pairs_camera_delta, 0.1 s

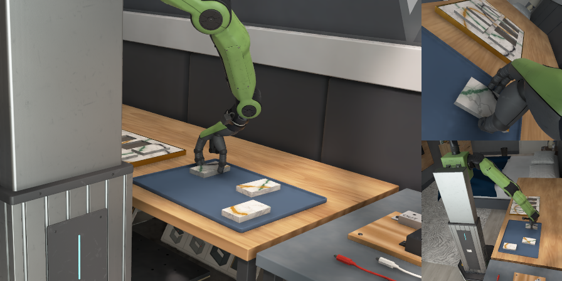R 0 68 1631, -5 97 26, -73 -21 65, 55, tips 15 12 124, 24 82 126, 7 82 125, -10 40 66. Base. Camera 518, 5 -96 -26

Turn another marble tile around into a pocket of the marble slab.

position x=+0 y=-1 z=+0 rotation rx=+0.0 ry=+0.0 rz=+0.2 grip=-19 thumb thumb_x=+3 thumb_y=+39 thumb_z=-11 index index_x=-1 index_y=-19 index_z=-4 middle middle_x=-1 middle_y=-20 middle_z=-6 ring ring_x=+0 ring_y=+0 ring_z=-3 | base forward=+0 left=+0 turn_left=+0.0
